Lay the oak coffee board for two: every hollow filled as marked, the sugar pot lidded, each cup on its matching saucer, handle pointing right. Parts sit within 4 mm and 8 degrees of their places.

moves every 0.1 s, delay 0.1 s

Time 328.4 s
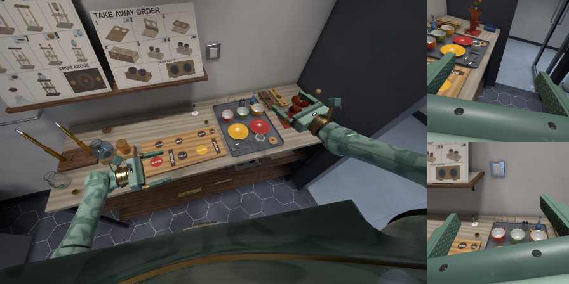C555 R568599369455507589588485546110e630567265 L457640322592513538538501407110e419611233

hold
L496502498499499500500
L490506495498497500500
L478513488496493500500
L467520480494489499500
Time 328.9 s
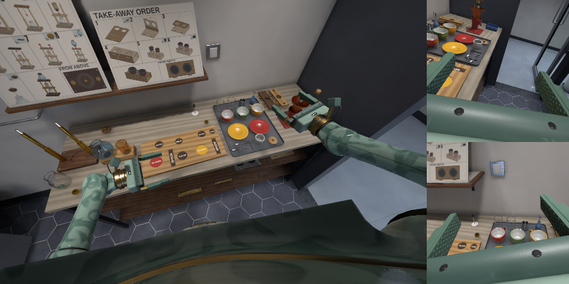C555 R568599369455507589588485546110e630567264 L453642319590514542542498409110e418611230

L462523475493488499500
L464522475493489500500
L472516479494491501500
L481511486496494501500
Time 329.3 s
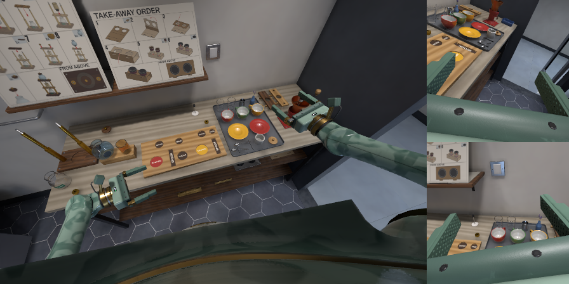C555 R568599369455507589588485546110e630567265 L439650311583518553555490417110e416610222

L490505493498497500500e502500493
L497502497
hold
hold
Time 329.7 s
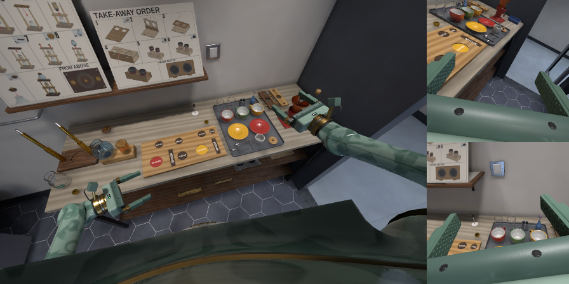C555 R568599369455507589588485546110e630567265 L436652308581520556558488420110e416610217

hold
B502499502
B506498508
B512495517
R500500502 B517493525
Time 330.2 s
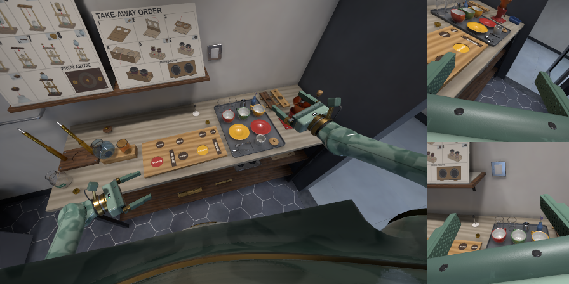C555 R568599369455507589588485546110e630567264 L436652308581520556558489419110e416610218

B523491532
B528490538
B531489543
B532488545
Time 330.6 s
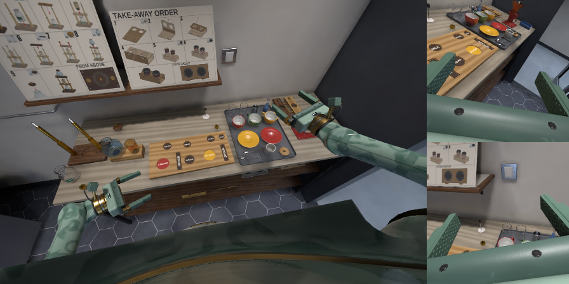C555 R568599369455507589588485546110e630567261 L436652308581520556558488419110e415610217

B534488547
B533488546
B532488544
B529489540
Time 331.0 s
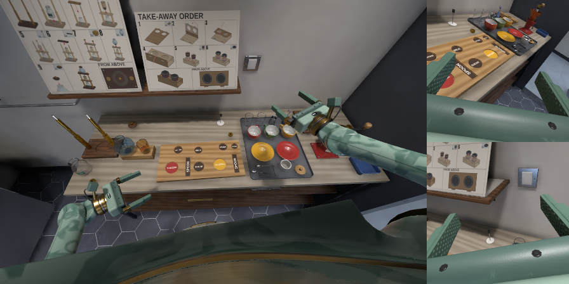C555 R568599369455507589588485546110e630567261 L436652308581520556558488420110e415610217

B525491535
B521492529
B515494521
B509496513
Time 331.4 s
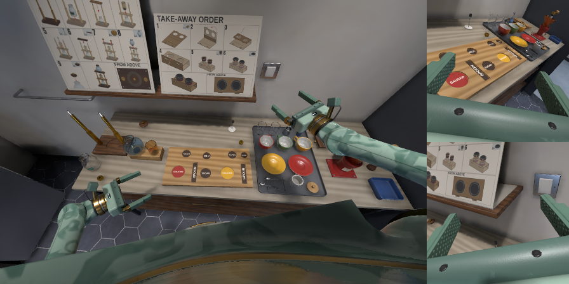C555 R568599369455507589588485546110e630567262 L436652307581520555558488419110e416610217

hold
hold
hold
hold
